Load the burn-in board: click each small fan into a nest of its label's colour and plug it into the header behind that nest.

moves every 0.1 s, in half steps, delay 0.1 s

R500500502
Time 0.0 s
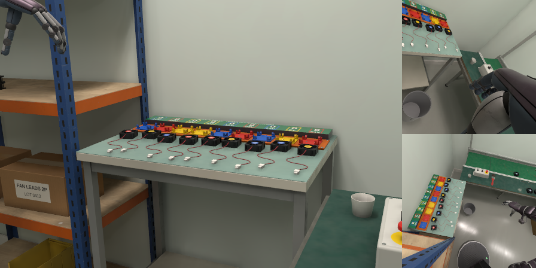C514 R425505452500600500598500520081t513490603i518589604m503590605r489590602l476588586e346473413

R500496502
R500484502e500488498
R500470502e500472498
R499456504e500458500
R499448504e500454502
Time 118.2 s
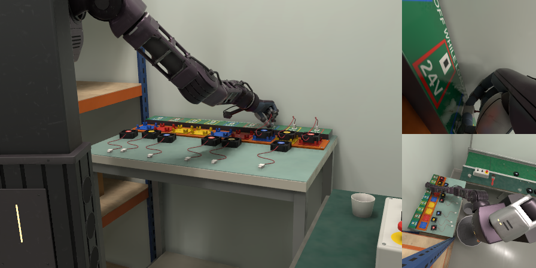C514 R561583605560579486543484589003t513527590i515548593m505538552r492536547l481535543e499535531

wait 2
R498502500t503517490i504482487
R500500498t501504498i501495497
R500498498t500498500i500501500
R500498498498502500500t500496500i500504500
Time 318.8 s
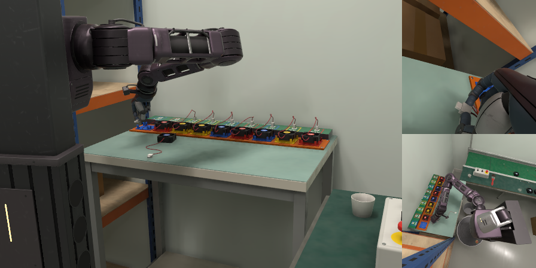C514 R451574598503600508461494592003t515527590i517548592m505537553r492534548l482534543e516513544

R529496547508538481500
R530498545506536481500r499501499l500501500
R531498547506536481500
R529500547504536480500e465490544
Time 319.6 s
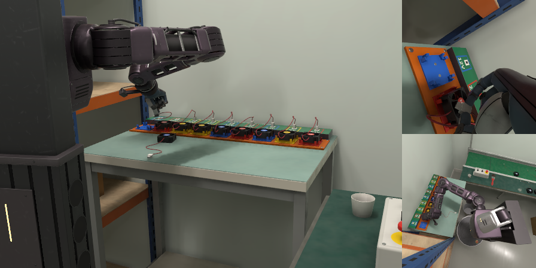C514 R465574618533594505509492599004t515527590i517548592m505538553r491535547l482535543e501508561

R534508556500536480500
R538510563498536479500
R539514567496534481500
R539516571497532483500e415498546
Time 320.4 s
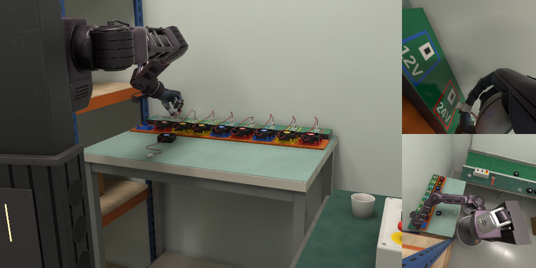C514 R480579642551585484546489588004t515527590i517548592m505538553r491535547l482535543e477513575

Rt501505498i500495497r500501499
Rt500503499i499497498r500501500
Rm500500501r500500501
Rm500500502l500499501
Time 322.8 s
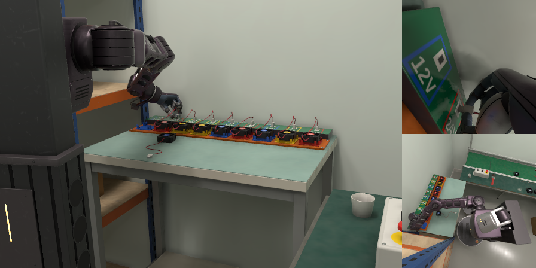C514 R478582644561577480545487589004t514527590i516548592m505538553r491536547l482535543e467519577

R496502499
R498504498
hold
hold
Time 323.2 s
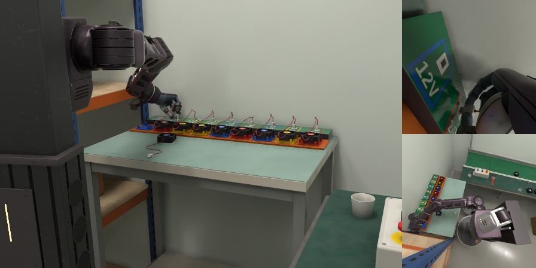C514 R478582645561577480545487589003t514527589i517548592m505538553r491536547l482535543e467519577

R498502498504502509500t503509497i501489494
R501502496509502516500t504517492i503483488m500500501r500499501l500499501
R501502496507502514500t504524485i503477481
R500502498503500507500i503476480r500500499
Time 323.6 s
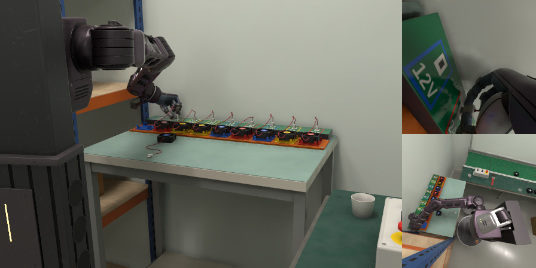C514 R478582644555581483546487588003t514527590i516548592m505538553r492536548l482535543e470518577

R500504498t504525484i505476480r500501499l500501499
Rm500500499
R498508498502500498500t506525483i506475479
R498512498504500499500
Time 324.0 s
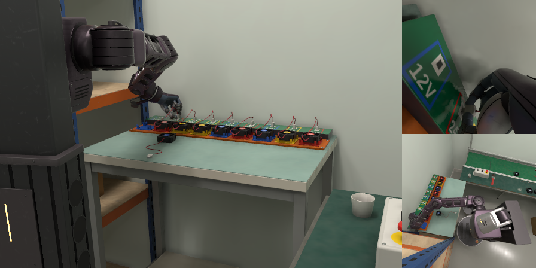C514 R478583645554582483546487588003t512528590i516549593m505538553r492536547l481535543e470518577

R499516496504500499500
R500516498502500498500e492504500
R498516498e492508500
R498518498500500498500e495506497
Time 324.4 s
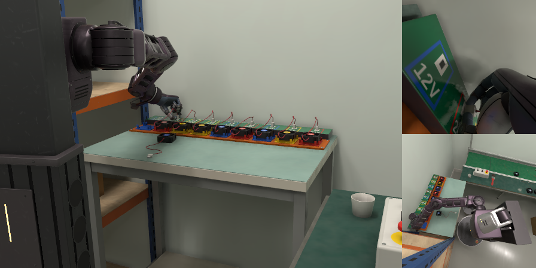C514 R478583644555582486546484587003t513528590i515549593m505538553r492536547l481535543e470518577

hold
hold
R500514498
R500508498
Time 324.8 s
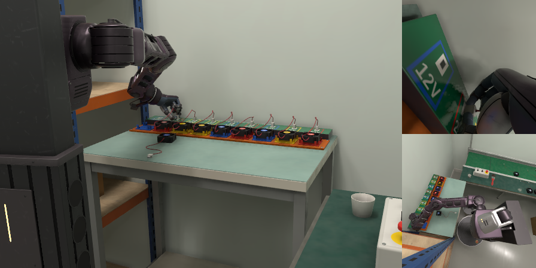C514 R477583644556582487546483587003t512528590i515549593m505538553r492536547l481535543e469518577

hold
hold
hold
hold
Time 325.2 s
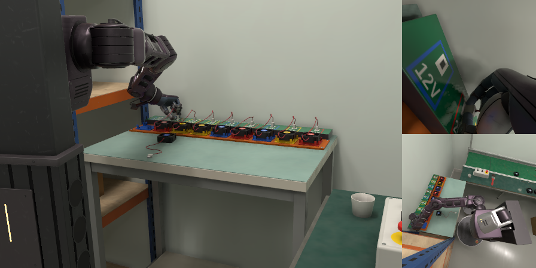C514 R477583644556582486546483587003t513528590i515549593m505538553r492536547l481535543e470518577

R500504498t505523484i506476480m500500501
R500500498498500502500t504515492i504485489m500499504r500498502l501498502
Rt502502499i500499497m500499507r500498506l501498505
R500498498498500502500t502496501i500505499m500501506r500498507
R500496498i500506499m500500503
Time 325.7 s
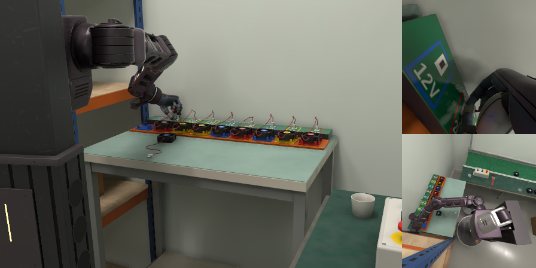C514 R478583644555582485546485587003t513528590i515550592m505537558r492534551l482533546e470517577

R500492500t502495501m500500503r500500503
R498482500m500499505l500500501
R498472498i499500500l500500501
R498476498t499500500m500500503l500500501
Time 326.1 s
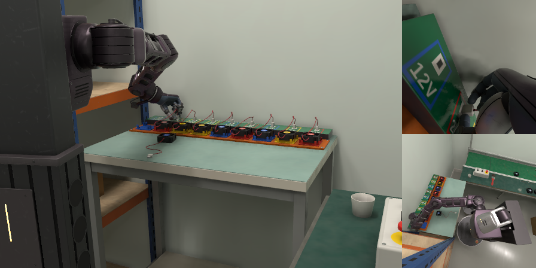C514 R478581644555582485546485588010t515523591i515554591m505537563r492534555l482533548e471515577

Rt499501500m500500499l500500501
hold
hold
R502496498t500505500i500495500l501499501
R504494499
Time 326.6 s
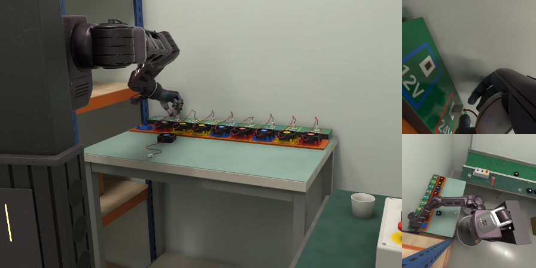C514 R478579644555582485546485587009t514524591i515554592m505536563r492534555l482533549e472514576

R504494499i500495500
Ri501495500
Rt500501500i501495500
Rt500496500i501495500
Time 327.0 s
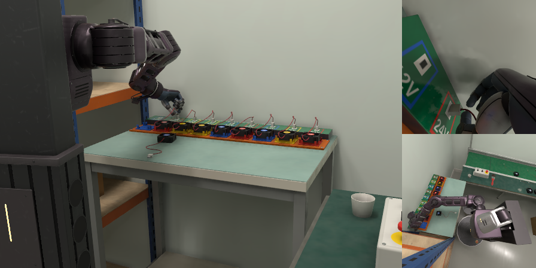C514 R479578644555582485546485587001t514529591i515548592m505536562r492534555l482532550e473514576

Rt500498500
Rt500503498i500498498m500500499
Rt500505500i500496499m499500500
Rt500505500i500496499m500500501
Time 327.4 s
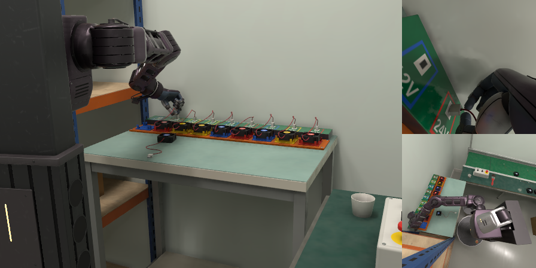C514 R479578644555582485546485587000t514529590i516544591m505536562r492534555l482532550e473514576

Rt500504501m500500501
Rt500504500i500496499
Rt500505500
R498502500i501497499
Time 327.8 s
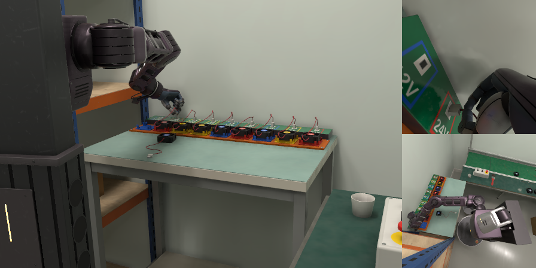C514 R479578644555582485546485587000t514533591i516542592m505536563r492534555l482532550e472514576

R498504502t500505499i500499499
R498508502t501502498i501497498
R496514499t501506496i501493495m500500498r500500499l500501499
R496518497t502509494i502490493m500500497r500500497l500500498
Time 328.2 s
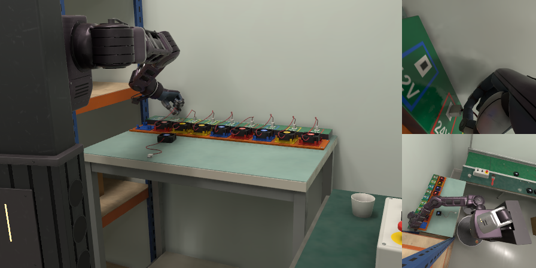C514 R479579645555582485546485587000t514534591i516542592m505536563r492534555l482532550e472515577

R497522495t502510494i502489493
R499528496m500500497l501500498
R498532498i502490494m500500497r500500498l501500498
R498534498r500500498
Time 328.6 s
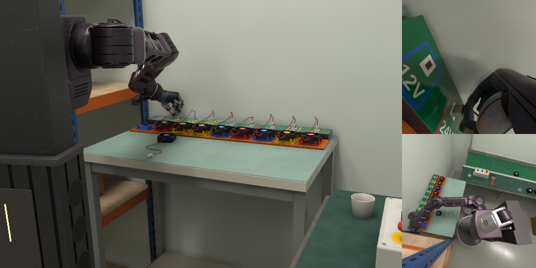C514 R478580645555582486546484587000t513534589i516542590m505536559r492534552l483533548e471516577

R498534498m500500497r500500498l500500498
R498528498r500500498l500500498
R498516500m500500497r500500498
R500506500r500500498l500501498
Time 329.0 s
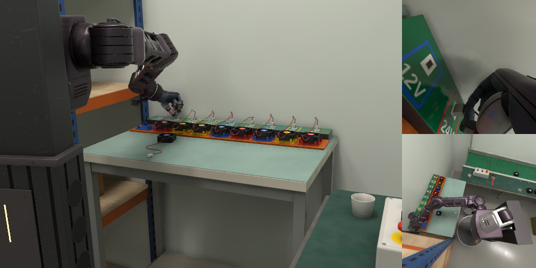C514 R478580644555583486546484587000t513535588i516542589m505537556r492534550l483533545e471516576

R500498500m500501498r500501498
R500496500
Rm500501499l500501499
Rr499501499
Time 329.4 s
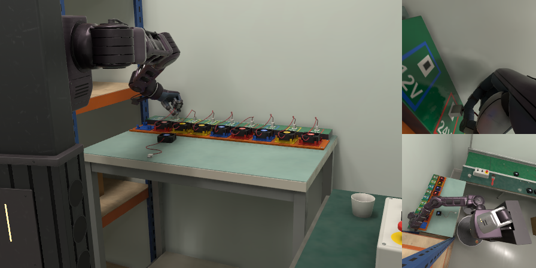C514 R478579645554583485546485587000t513534590i516541591m505537553r492535548l482534543e472515576

hold
Rl500501500
Rr500501499
R498502498
R501504496
R501510496
R501516496
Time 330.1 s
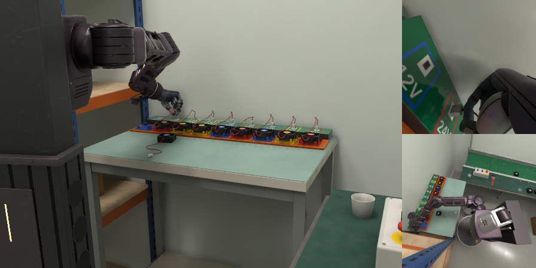C514 R479579644555582485546485587000t513534590i516541591m505538553r492536547l482535543e472515576

R498520498
R498528498
R498534498
R498538498
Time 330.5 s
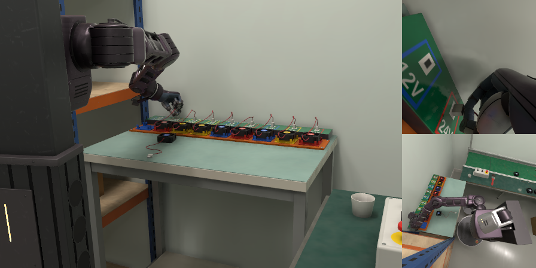C514 R479580644555582486546484587000t514535589i516542590m505538553r492536547l482535543e472517576

R498538498
R498536498
R498526500e493506503
R498514500
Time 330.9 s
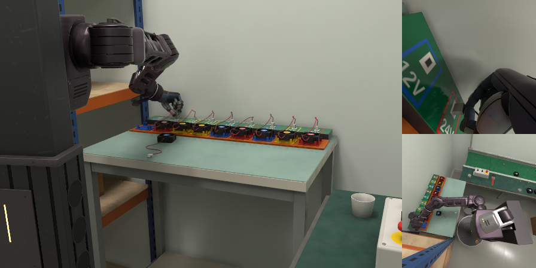C514 R479580644555583486546484587000t514535588i516543589m505538553r492536547l482535543e472517576

R498506500
R498498500
hold
hold
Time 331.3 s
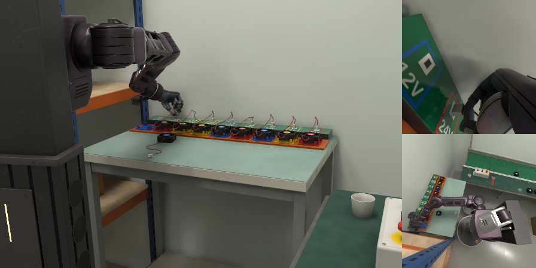C514 R479579644554583485546485587000t513534589i516541591m505538553r492536547l482535543e472515576

hold
R498502500t503508496i502492495r500500501
R496500499t501501498i500500498m500499504r500498502l500500502
R494500499t501493501i499510500m500499508r500498505l501497504
R492500498t501490502i498513501m500499505r500498507l501498506
R492498498t501490502i498512502
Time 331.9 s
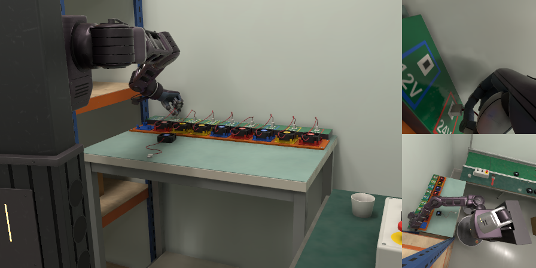C514 R478580644554582485546485588000t514531590i516547590m506536558r492534550l482533546e472515576

Ri499506501m500500502l500500503
R498494498t500498500i500501500m500500503
R496490499r500500501
R488472500
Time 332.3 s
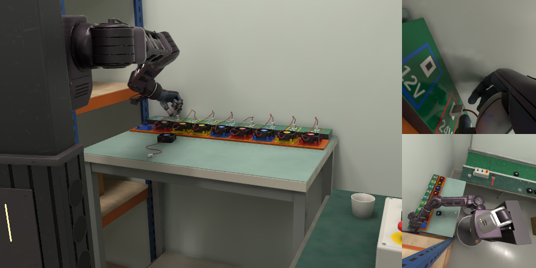C514 R478579644555582485546485587009t514524591i515555591m506536561r492533555l482533550e472514577

R478456498501498504500
R484456491503492517500e536454493
R493464482503488527500e557446479
R501470474503486533500e573452470
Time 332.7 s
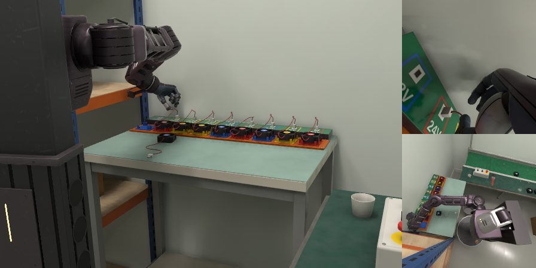C514 R475572644549586488544487589009t514524591i515554591m506536562r492533555l482533550e478506575

R502472470505486534500e577460463
R501476464505486534500
R500474457503484533500
R499476447503484535500
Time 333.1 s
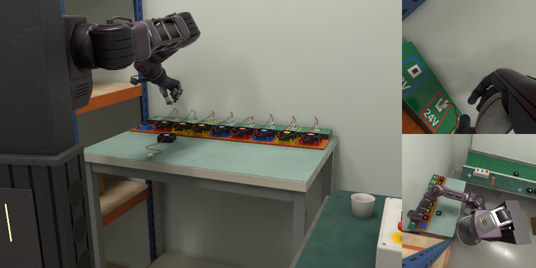C514 R475567638529596495537494593009t514524591i515554591m506536562r492533555l482533550e494499566

R497478436503486533500
R496482420504486531500
R497486405505488527500e576498417
R495494395502492519500e565498419
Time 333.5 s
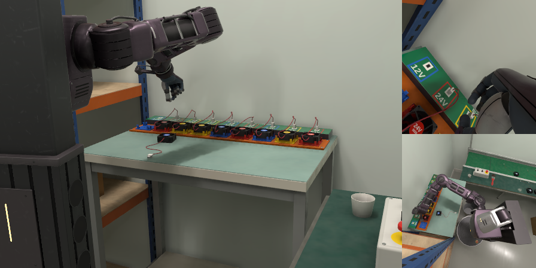C514 R474563624507600499528499596009t514524591i515554591m506536562r492533555l482533550e510498552

R494502391500496510500e551502429
R491510392e544510435
R493518394498500502500e537518440
R494526401e529520449
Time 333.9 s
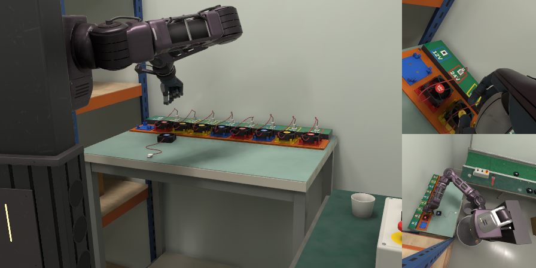C514 R473563603500600501525499597009t514524591i515554591m506536562r492533555l482533550e519500538

R494530411e520520459
R493528433
R495524456
R497516477
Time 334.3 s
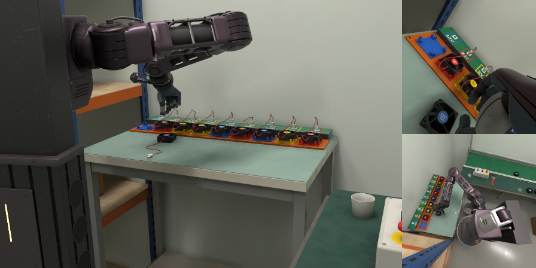C514 R472569587500600500525500597009t514524591i515554591m506536562r492533555l482533550e523504532

hold
hold
hold
hold
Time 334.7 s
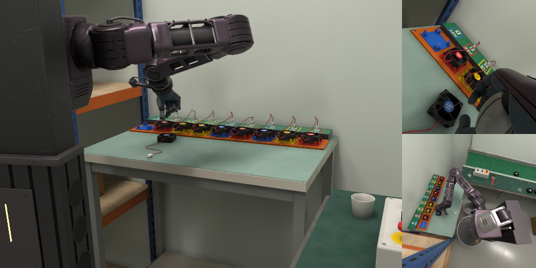C514 R472570585500600500525500597009t514524591i515554591m506536562r492533555l482533550e523504531

hold
R500500502
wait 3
Rt500500501i500501502m500500501
Rt501494507i499508509m499501510
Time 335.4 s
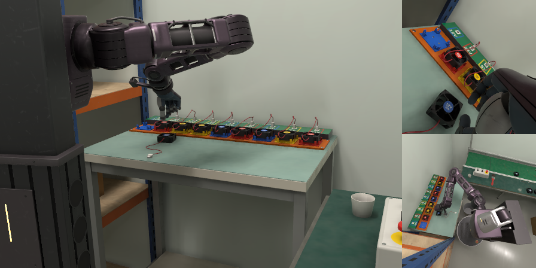C514 R472570585500600500525500597009t514524591i515555592m506536562r492533555l482533550e523504532

Rt500482513i500521514m498510528
Rt501472511i504529510m499535539
Rt499474506i504524503m500546532
Rt498482500i505512499m502538515
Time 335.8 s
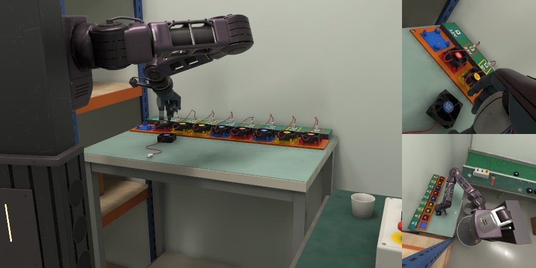C514 R472570585500600500525500597065t515497605i517585605m504566603r492533555l482533550e523504532

Ri503504499m502524502
hold
Rm500505499
R498504502t500511501i500488501m500490499
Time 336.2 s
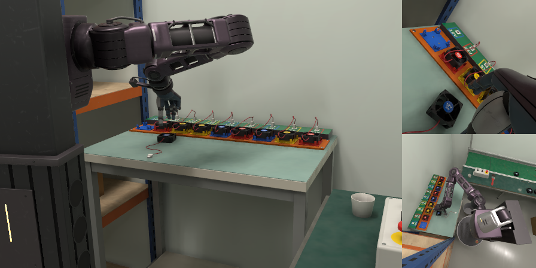C514 R472570585500600500525500597081t513489603i520589604m506589606r492533555l482533550e523504532

R499512504i500488501
R500524510t500507501i500490500m500489500
R501534515t500505500
R500540518t500504500i501500500m500498500
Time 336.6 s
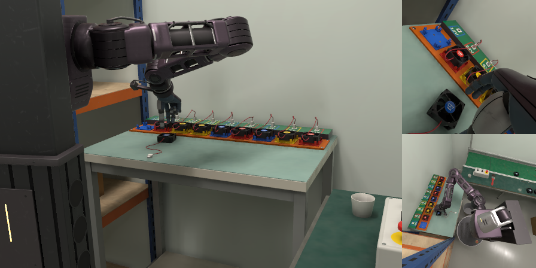C514 R472575587500600500525500597064t513500605i520576605m505576605r492533555l482533550e522506533

R502538519t500511500i500497500m500496499r500501498l500500499
R503536517t500503500i500498500m500498500r500501500l500499500
R502532513t500499500i499500500m500501500r500500501l500500501
R501524506i500502500l500500501
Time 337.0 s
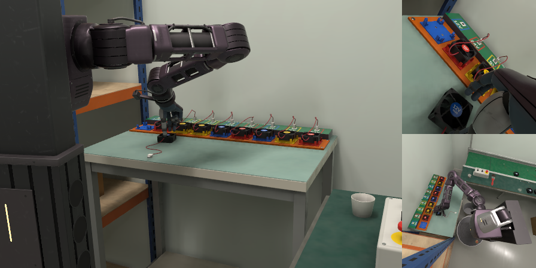C514 R473582590500600499525501597056t513506605i520574605m505574605r492534555l482532550e521510536

R499514504m500501500
R498506500
Rt500499500
hold
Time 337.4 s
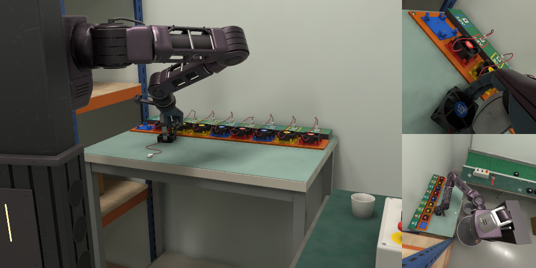C514 R473584591500600500525500597060t513503605i520576605m505575605r492534556l482533550e521512537

hold
Rt500504500i500496500m500495500
hold
Rt500504500i500496500m500495500
Rt500504500i500496500m500495500
Rt500504500i500496500m500495500
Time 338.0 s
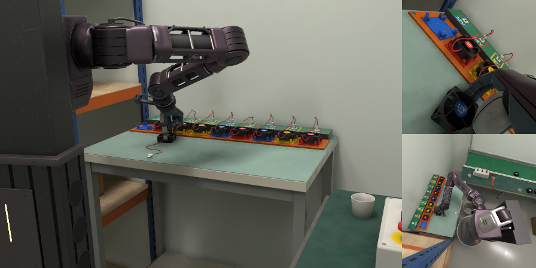C514 R473584591500600500525500597051t513507605i520571605m505570605r492534556l482533550e521512537

Rt500504500i500495500m500495500
Rt500499500i500495500m500501500
Rt500501500i500499500m500499500
Rt500509499i500498499m500496499r500500499l500500499
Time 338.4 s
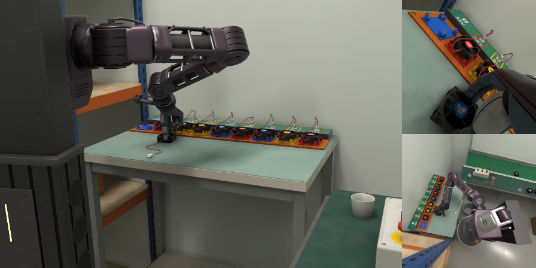C514 R473584591500600500525500597048t513507605i520567606m505568605r492534556l482533550e521512537

Rt501517498i499493499m500492498r500500497l501500498
Rt501521497i499491499m500490498
Rr500500497l501500498
R498492500t501521497i499489499m499489498l501500498e500492500
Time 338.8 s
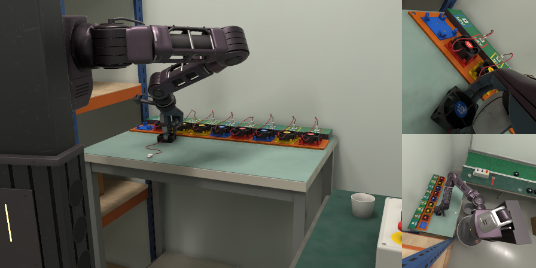C514 R473584591500600500525500597045t513509604i520567605m506567605r492534553l482533548e521512537

R498480500r500500498e503486496
R500458502r500500498l500500498e506472493
R504434503500502500500
R507432516500506500500r500500498l500500498
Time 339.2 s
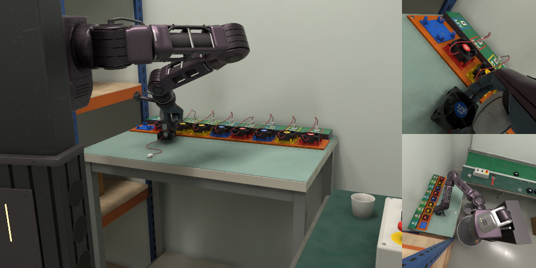C514 R473579591500600500525500597045t513509604i520567605m505567605r492533551l483533546e521507535

R507452534500510500500
R490478559500512500500
R458492577500514498500r500501498l500501499e450490586
R432500586500514498500e432494605
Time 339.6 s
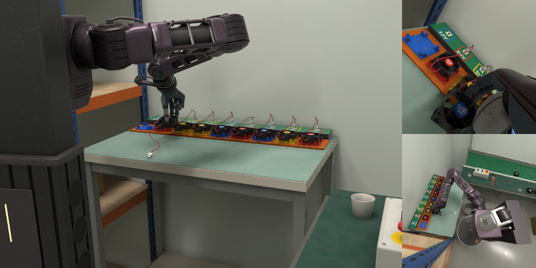C514 R473570599499600500532500595045t513509604i520567605m505566605r492533549l482533545e517503543

R423500590500514500500e423498601
R424500591500512500500e419504590
R429502590502510500500e414510581
R440510584502506500500r499501499l500501499
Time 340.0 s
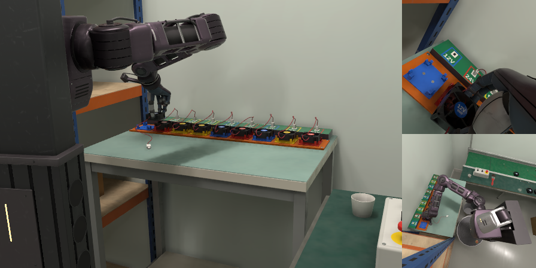C514 R458571618500600499540501592045t513509604i520567605m505566605r492534548l482534544e500503562

R459526569
R480534547
R493534523
R499524506
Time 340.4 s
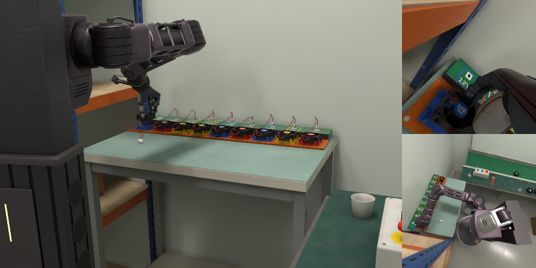C514 R451576630500600499542501591045t513509604i520567605m505566605r491535547l482535543e491508569

hold
R500502498
hold
hold
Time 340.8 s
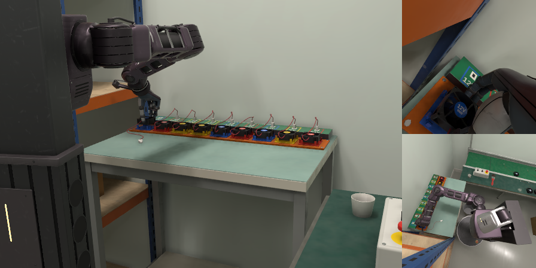C514 R451578631500600500542500591045t513509604i520567605m505566605r491535547l482535543e491509569

hold
hold
hold
R496496497
hold
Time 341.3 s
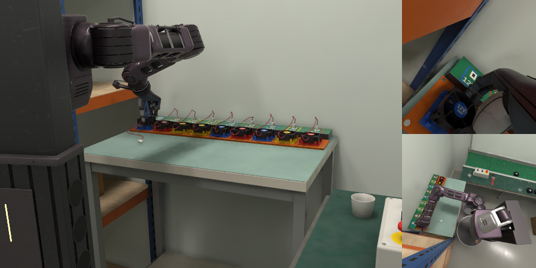C514 R451579631500600500542500591045t513509604i520567605m505566605r491535547l482535543e491509569

hold
hold
R500500500t501527495i499488498m500488497r500501500
R500502500t503540487i498480496m500481494
R500506498500498500500t504546482i498476494m500477492
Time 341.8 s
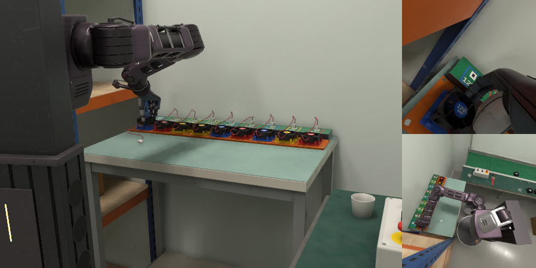C514 R452578631500600500542500591044t512510605i520567605m505567605r491535547l482535543e491510569

R498508498t505547481i498475493m499476491
R498510498m499475491
R498512500
R498516500
